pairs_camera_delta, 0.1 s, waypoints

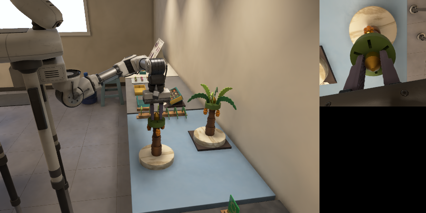R -14 44 978, 0 92 40, -97 9 -21, 25. Base. Camera 674, 0 -91 -41

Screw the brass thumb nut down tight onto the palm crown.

position x=+1 y=-1 z=+4 rotation rx=+0.1 ry=+35.5 rz=+15.4 grip=-25 | base forward=+0 left=+0 turn_left=+0.0
